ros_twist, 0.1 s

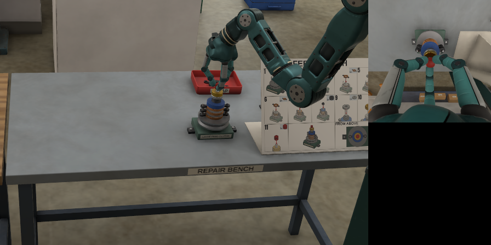R 479 -38 179, 0 0 -100, -96 -29 0, 14, tips 0 -13 151, 14 8 152, -15 9 153. Base. Camera -338 1473 1087, 44 -72 -53, -82 -57 9

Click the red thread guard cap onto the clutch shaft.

twist: {linear: {x: 0.000, y: 0.000, z: 0.000}, angular: {x: 0.00, y: 0.00, z: 0.00}}
gripper: {position: 0.015}
thumb: {thumb_x: 0.000, thumb_y: 0.000, thumb_z: 0.000}
index: {index_x: 0.014, index_y: 0.007, index_z: -0.002}
middle: {middle_x: -0.015, middle_y: 0.003, middle_z: -0.001}
cmd_vel: {linear: {x: 0.000, y: 0.000}, angular: {z: 0.00}}
